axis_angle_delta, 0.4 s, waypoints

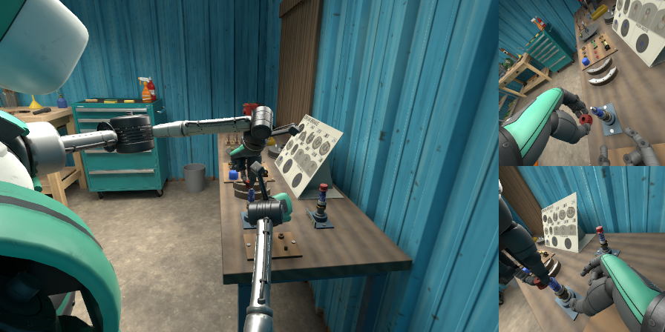R 621 79 101, 21 82 -53, 97 -25 0, 32, tips 15 14 125, 15 79 126, 6 43 74, -10 40 66, -21 39 59. L 615 140 159, -1 0 -100, -35 -94 0, 16, tips 15 -32 124, 24 -62 125, 6 -63 126, -10 -43 56, -22 -42 51. Camera 124 -395 475, 63 69 -35, 74 -67 2

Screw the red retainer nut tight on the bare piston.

right position: 0.4 3.8 -1.2; gripper: 3.2; thumb: 0.0 0.0 0.0; index: 0.0 0.0 0.0; middle: 0.0 0.0 0.1; ring: 0.0 0.0 0.0; little: 0.0 0.0 0.0
left position: 1.1 2.1 0.9; rotation: 0.04 0.01 1.00 10.3; gripper: 0.0; thumb: 0.1 -0.8 -0.2; index: -0.1 0.4 -0.1; middle: 0.0 0.5 -0.1; ring: 0.0 0.0 0.0; little: 0.0 0.0 0.0
